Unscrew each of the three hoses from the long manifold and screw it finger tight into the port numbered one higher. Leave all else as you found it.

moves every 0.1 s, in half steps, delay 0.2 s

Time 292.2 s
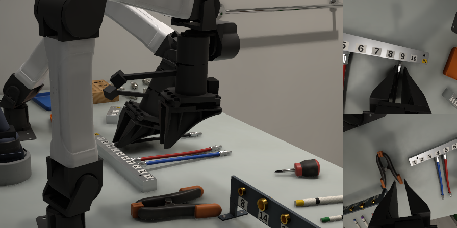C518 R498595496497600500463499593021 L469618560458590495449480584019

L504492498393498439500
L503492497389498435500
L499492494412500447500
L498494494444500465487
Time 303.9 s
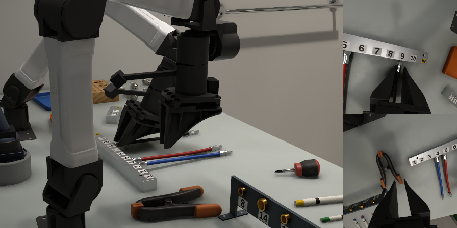C518 R498595496497600500463499593021 L469617560458591496449481584019

L504492500391498438500
L504492498387498435500
L500492496412498447500
L496492495444500465487
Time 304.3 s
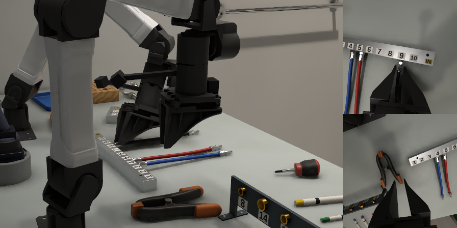C518 R498595496497600500463499593021 L470617559481586453450533580019

L499492498472500481500
L498492501487500490500
hold
hold
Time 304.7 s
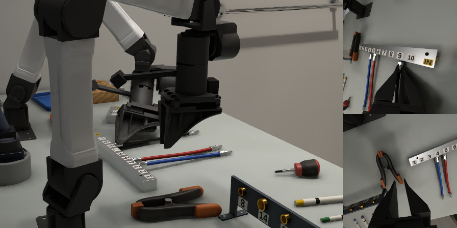C518 R498595496497600500463499593021 L470617559496569428459565564010

hold
L497500499505500502500
L497506499519500509500
L499508503553500527500
L500508504588502547500
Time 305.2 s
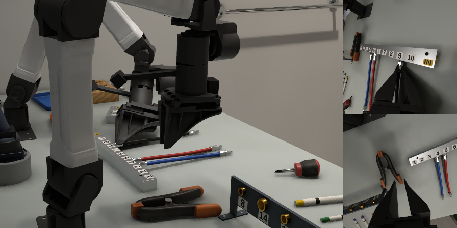C518 R498595496497600500463499593021 L470617559496569428459565564010

L498506505611502561500
L497504508615502564500
L497502508590502548500
L499500507558502529510
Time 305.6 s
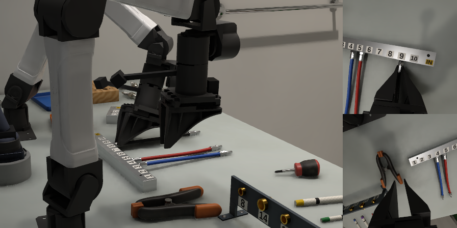C518 R498595496497600500463499593021 L470618558473590467449515584010

L501492502524502509509
L502486499494502496500
L503490497454500474500
L506490498417500453500
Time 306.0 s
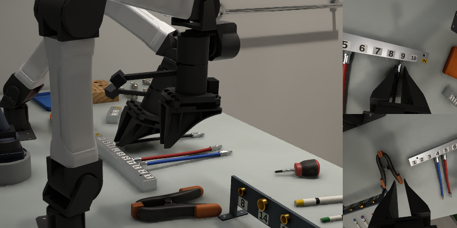C518 R498595496497600500463499593021 L470617559458591495449481584019

L504490498391498438500
L505492496389498435500
L502494495412500448500
L497496497444500465487
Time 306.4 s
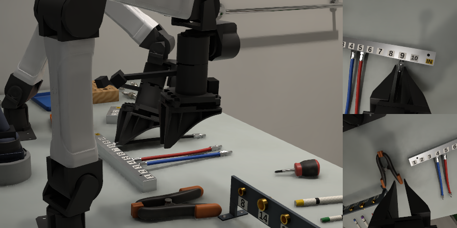C518 R498595496497600500463499593021 L471617559481586453450533580019

L497502499478500485500
L496506500507500501500
L496508502547500523500
L498508505585500546500
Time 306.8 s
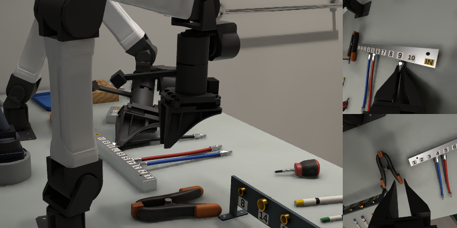C518 R498595496497600500463499593021 L471618558495570429459563566010

L497508508611502561500
L498504510614500562500
L498500510590502546500
L499498507558502529510
